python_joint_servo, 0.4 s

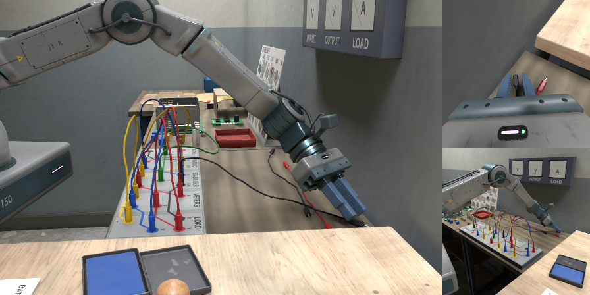R joints -4 63 6 69 -82 39 -70, 827 -29 28, 59 -50 -64, -65 -76 0, 23. Torso joints 539. Base. Camera 695 -800 354, -13 96 -26, 99 14 -1
arm.servo_j([-0.069, 1.105, 0.109, 1.200, -1.438, 0.678, -1.218])
arm.gripper.move(0.023)
torso.move(0.539)
base.move(0.000, 0.000, 0.000)

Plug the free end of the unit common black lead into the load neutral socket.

arm.servo_j([-0.072, 1.119, 0.107, 1.188, -1.438, 0.677, -1.214])
